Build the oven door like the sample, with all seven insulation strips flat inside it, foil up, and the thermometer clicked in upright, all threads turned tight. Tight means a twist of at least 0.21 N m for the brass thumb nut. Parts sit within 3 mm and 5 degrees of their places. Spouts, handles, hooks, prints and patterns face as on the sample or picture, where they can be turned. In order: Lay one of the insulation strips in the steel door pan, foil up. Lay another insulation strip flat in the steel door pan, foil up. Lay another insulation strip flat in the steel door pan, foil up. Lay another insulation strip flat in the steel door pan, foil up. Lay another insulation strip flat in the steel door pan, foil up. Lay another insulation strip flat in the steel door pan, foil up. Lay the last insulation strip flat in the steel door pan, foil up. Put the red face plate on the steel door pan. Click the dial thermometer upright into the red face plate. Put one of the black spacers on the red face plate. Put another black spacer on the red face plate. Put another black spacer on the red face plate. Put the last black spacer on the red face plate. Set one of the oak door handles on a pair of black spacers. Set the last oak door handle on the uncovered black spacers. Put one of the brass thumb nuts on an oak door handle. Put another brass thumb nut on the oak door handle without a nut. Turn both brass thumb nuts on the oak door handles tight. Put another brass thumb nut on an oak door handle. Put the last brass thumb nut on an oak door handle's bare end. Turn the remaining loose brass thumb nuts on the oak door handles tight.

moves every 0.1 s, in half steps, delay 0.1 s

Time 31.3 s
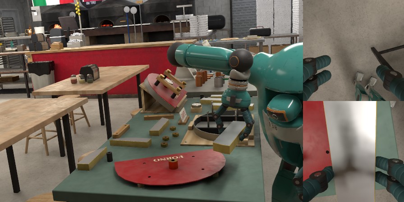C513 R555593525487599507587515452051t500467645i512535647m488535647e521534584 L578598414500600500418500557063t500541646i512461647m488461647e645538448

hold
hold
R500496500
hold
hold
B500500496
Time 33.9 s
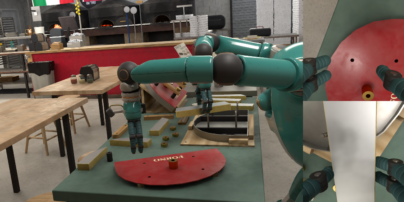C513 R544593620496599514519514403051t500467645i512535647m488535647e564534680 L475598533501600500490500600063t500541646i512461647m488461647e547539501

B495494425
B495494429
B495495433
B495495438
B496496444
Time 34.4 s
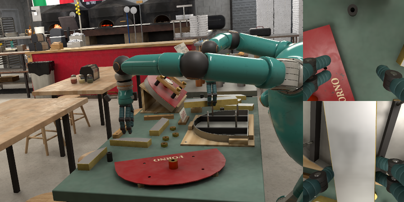C513 R558593648500599514492514401051t500467645i512535647m488535647e595534701 L468598584501600500517500598063t500541646i512461647m488461647e529539534

B497496450
B497497457
B498497464
B498498471
B498498478
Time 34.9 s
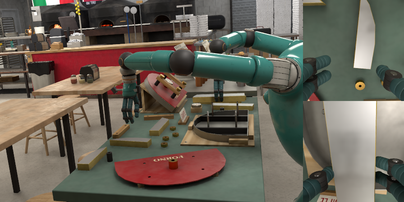C513 R570593663503599514476514404051t500467645i512535647m488535647e617534710 L471598615500600500534500594063t500541646i512461647m488461647e522539557

B499499486
B500499493
hold
hold
hold
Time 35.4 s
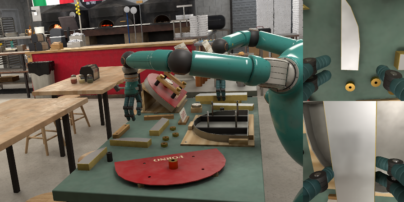C513 R573593667503599514473514405051t500467645i512535647m488535647e623534712 L472598621500600500537500593063t500541646i512461647m488461647e520538563

hold
hold
R498506498 L500508500
R499516496 L500520498
R499536496 L499538496
R498550498 L497554493
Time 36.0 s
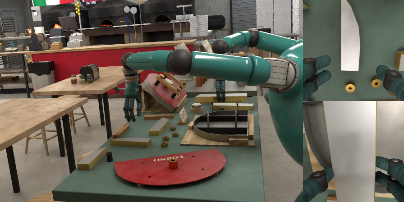C513 R573595666503599514473514405051t500467645i512535647m488535647e622534712 L472600621500600500537500593063t500541646i512461647m488461647e520539563

R498558498500500502500 L497570493500498500500
R497560497 L499578496
R495554497501500504500 L501572496
R493546494501500504500 L500558498
R495530495501500504500 L500540500
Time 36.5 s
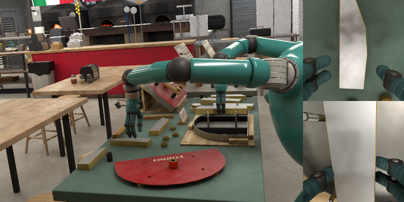C513 R572611665501599515472514405051t500467645i512535647m488535647e620544712 L472620620501600500536500593063t500541646i512461647m488461647e519548563

R500520500 L500524500
R504512501 L500510500
R506508499
R507504497
R507502497
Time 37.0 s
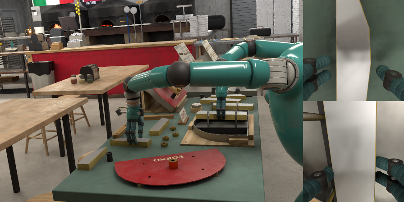C513 R572616665500599515472515405051t500467645i512535647m488535647e620546712 L472625620500600500536500593063t500541646i512461647m488461647e519550563

R504502499498500498500
R502504500499500496500
R500508502499500496500
R500510502499500496500
R499508504
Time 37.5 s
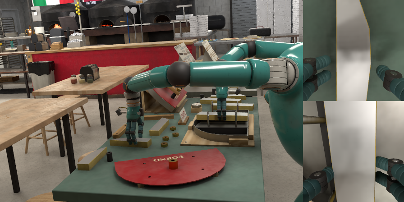C513 R573617665502599514472514405051t500467645i512535647m488535647e619547712 L472625620501600500536500593063t500541646i512461647m488461647e519550563

R501506506
hold
R500500502
hold
hold
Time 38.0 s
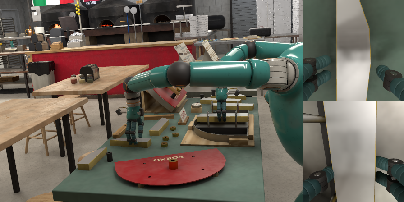C513 R573619666503599514472514405051t500467645i512535647m488535647e620548712 L472624620500600500536500593063t500541646i512461647m488461647e519549563

hold
Rt500506499i500495499m500495499 Lt500495500i500505500m500505500
Rt500501500i500499500m500499500
R500500500t500499500i500502500m500502500 Lt500495499i500505500m500505500
Rt500497500i500503500m500503500 Lt500495499i500505500m500505500
Ri500503500m500503500 Lt500495500i500505500m500505500
Rt500497500 Lt500495500i500505500m500505500
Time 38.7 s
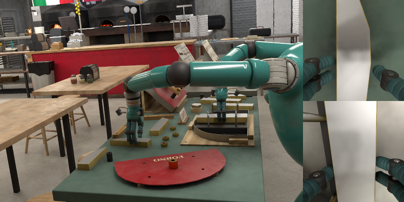C513 R573619666503599514472514405055t500465645i512537647m488537647e620548712 L472624620500600500536500593051t500535645i512466647m488466647e519549563

Rt500497500i500501500m500501500 Lt500495500i500505500m500505500
Ri500499500m500499500 Lt500499500i500501500m500501500
Ri500499500m500499500 Lt500495499i500503499m500503499
Lt500491498i500507499m500507499
Lt500487497i500509498m500509498
hold
R500496500 L500496500t500487497i500510498m500510498
R500490500 L500486500
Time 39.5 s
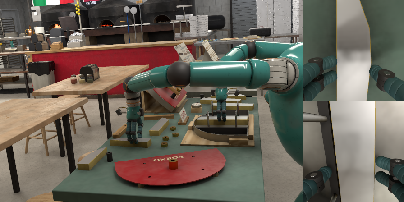C513 R573619666503599514472515405060t500461645i512538647m488538647e620548712 L472624620501600500536500593043t500530645i512470647m488470647e519549563

R500478502 L505470503
R502464502 L513454507
R504450511 L529442517
R505440522 L551438528
R506436536498502500500 L567442538500498500500e508460494
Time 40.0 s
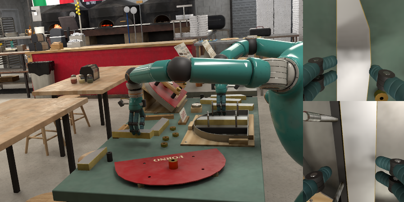C513 R573609668503599514472514405060t500461645i512538647m488538647e621544713 L476614622500600500536500593043t500530645i512471647m488471647e519545561

R509438551498504502500 L578450544
R512448564498504502500 L584456548500498500500
R514460575498506502500 L587462549500498500500
R513470579496506501500 L587468549
R514478581496504501500 L589470551500498498500
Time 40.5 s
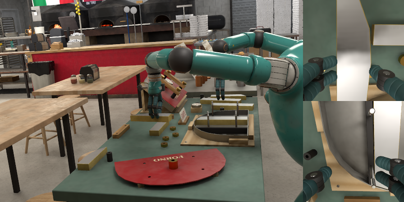C513 R576595686502599511468511406060t500461645i512538647m488538647e636536723 L501601636500600500534500594043t500530645i512471647m488471647e521536563

R516486584498504500500 L589472551500496498500
R515490586498506502500 L589474549e506478538
R513492585498506502500 L591478551500498500500e508476547
R513496585498506502500 L591480551500498500500
R513498585498504502500e540498513 L589480551500496498500
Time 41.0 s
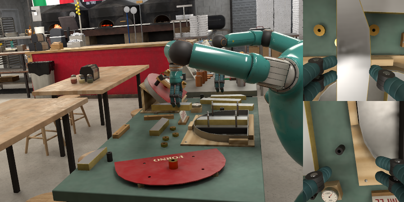C513 R581592709502600508463508407060t500461645i512538647m488538647e650537729 L525594650500600500532500595043t500530645i512471647m488471647e523531574

R515502586496504501500 L589482551
R515502586496506501500 L591482551500498500500
R515506586498506502500 L593486550498498500500
R513504585498504502500 L591484551
R513506585498504502500 L591486551500498498500
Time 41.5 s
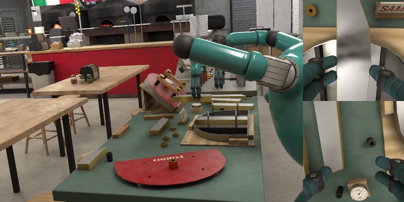C513 R585593732501600503459503409060t500461645i512538647m488538647e659539732 L550589664500600499530501596043t500530645i512471647m488471647e528527592

R515508586498506502500 L591488551502496498500e537484572
R515508586498506502500 L591490551e543482571
R515508586498506500500 L591492551500498500500
R513510585498504500500 L591496551500498500500
R512510583498504502500 L591498551500498500500
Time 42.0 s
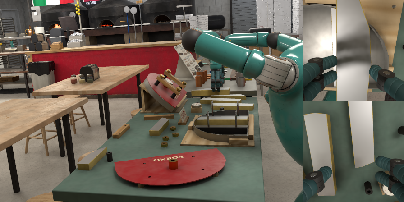C513 R589595756501600500455500411060t500461645i512538647m488538647e659542733 L575587678500600499527501596043t500530645i512471647m488471647e540524611

R513510579 L589502549500498500500
R513508571 L580508545
R510508556502502500500 L563516537
R507506541 L544520524
R504504528 L522520511
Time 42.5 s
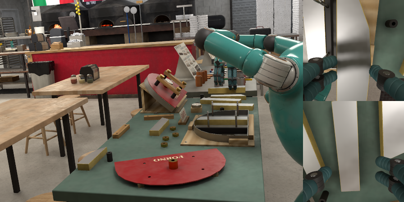C513 R592598773500600499453499412060t500461645i512538647m488538647e654545732 L594590689500600499526501597043t500530645i512471647m488471647e553526626

R503502515 L507516504
L502508502500500498500
hold
hold
hold
R498508500t500494500i500506500m500506500 L500508498
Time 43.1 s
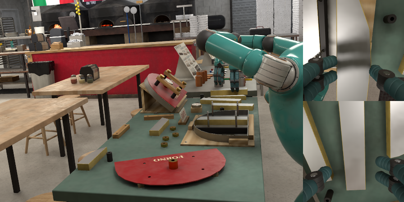C513 R593598774500600499453499412060t500461645i512538647m488538647e653545732 L595592689500600499526501597043t500530645i512471647m488471647e553527627

R498520500 L500518500
R498538500i500505500m500505500 L498536500502498502500
R498554502 L498550502501498504500
R498572500 L498560500501500504500e502518509
R498578500 L496562499501500504500
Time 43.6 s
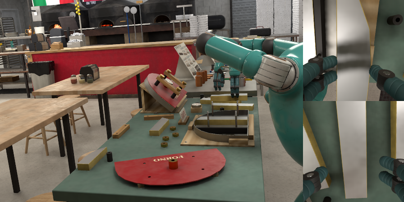C513 R592608775500600499453499412071t500455645i512543647m488544647e654548732 L595601689498600500525501597043t500530645i512471647m488471647e553530628

R498572500 L497556495501500504500
R500556502500500500500 L495544495503500507500
R500538500 L495530497
R500524500 L498520498
R500512500 L502514498
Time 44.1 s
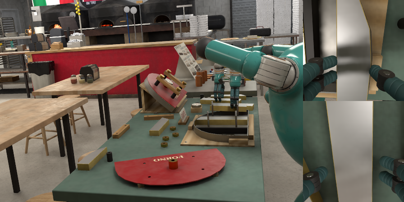C513 R592623775500600499453499412071t500455645i512544647m488544647e653556732 L594614688494600501525500597043t500530645i512471647m488471647e553535630

L506508499
L508504500
L509502498
L504502499498500498500
L500502502497500495500
